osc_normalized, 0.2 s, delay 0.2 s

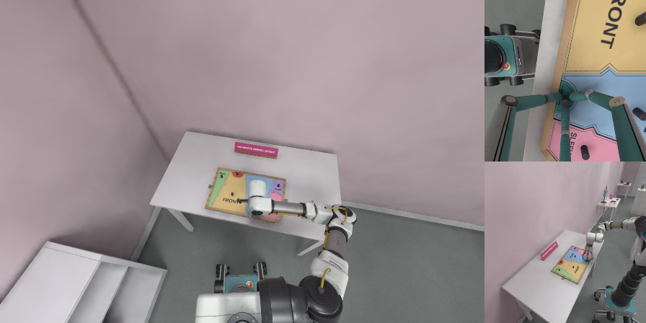R 429 -86 29, 0 -1 -100, 85 -53 1, 17, tips 0 -14 199, 13 8 199, -13 8 199. Base. Camera 82 -9 1062, 56 -2 -83, -4 -100 0

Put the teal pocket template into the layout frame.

[0.000, 0.000, 0.000, 0.000, 0.000, 0.000, 0.47, 0.000, -0.015, 0.000, 0.011, 0.006, 0.000, -0.009, 0.009, 0.000, 0.000, 0.000, 0.000]
